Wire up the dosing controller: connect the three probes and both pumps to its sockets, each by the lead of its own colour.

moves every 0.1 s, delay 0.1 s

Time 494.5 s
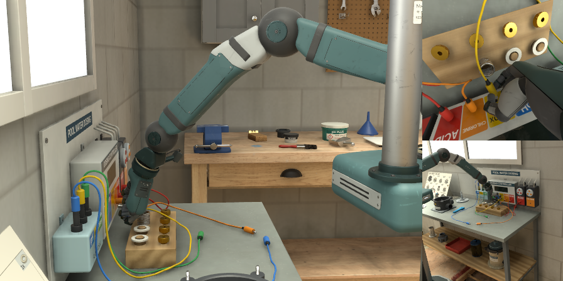C510 R444596559440547565502582443002t517535606i518558607m506546562e535491514

R496501501494506494500
R496501501495506494500
R496500501495506495500
R497501500
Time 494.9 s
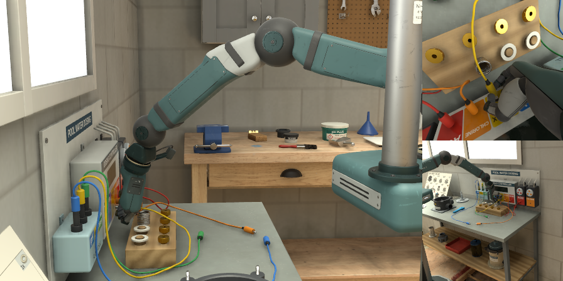C510 R442597559451557566504577437003t517535606i518558607m506546562e533496514

R496500500499501499500
R496500500500499499500
R495499500500499499500
Rt502516492i504484490m500499501
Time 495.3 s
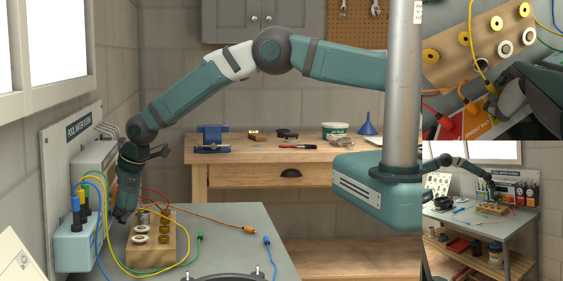C510 R441597559454560566505575434003t517534606i518558607m506546562e532500514

Rt502518490i504482487
Rt502521488i505480485
Rt503523486i506478483
R498499501500500499500t503525485i506476482
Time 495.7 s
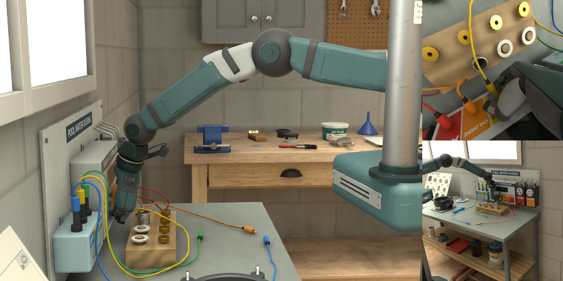C510 R440597559454560565505575434002t518535605i519558607m506545563e532501514

R497499501499499497500t502521488i505479484
R496499501499498496500t501518491i504481487
R496499501499498497500t501516492i504483488
Rt501514493i503484489
